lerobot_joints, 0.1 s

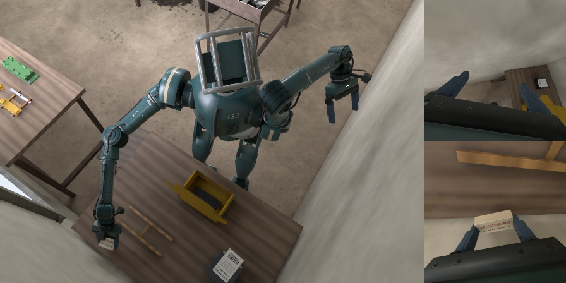R joints 69 35 -82 54 66 -49 23, 686 -314 861, 51 1 -86, -3 100 -1, 69. L joints 156 -8 31 126 44 92 -97, 5 437 1291, 48 43 -76, 78 -60 16, 110. Torso joints 426. Base. Camera 678 202 2227, -40 -17 -90, -34 94 -2
{"right_j1.pos": 69.4, "right_j2.pos": 35.2, "right_j3.pos": -81.7, "right_j4.pos": 54.2, "right_j5.pos": 66.3, "right_j6.pos": -48.8, "right_j7.pos": 23.1, "right_grip.pos": 63, "left_j1.pos": 156.0, "left_j2.pos": -8.5, "left_j3.pos": 31.3, "left_j4.pos": 126.2, "left_j5.pos": 43.7, "left_j6.pos": 92.3, "left_j7.pos": -96.8, "left_grip.pos": 100, "t1.pos": 426.1, "forward.pos": 0.0, "left.pos": 0.0, "turn_left.pos": 0.0}

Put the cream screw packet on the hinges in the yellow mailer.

{"right_j1.pos": 72.3, "right_j2.pos": 34.9, "right_j3.pos": -81.6, "right_j4.pos": 59.6, "right_j5.pos": 63.9, "right_j6.pos": -53.9, "right_j7.pos": 28.6, "right_grip.pos": 54, "left_j1.pos": 156.0, "left_j2.pos": -8.5, "left_j3.pos": 31.3, "left_j4.pos": 126.2, "left_j5.pos": 43.7, "left_j6.pos": 92.3, "left_j7.pos": -96.8, "left_grip.pos": 100, "t1.pos": 426.0, "forward.pos": -0.1, "left.pos": 0.0, "turn_left.pos": 0.0}
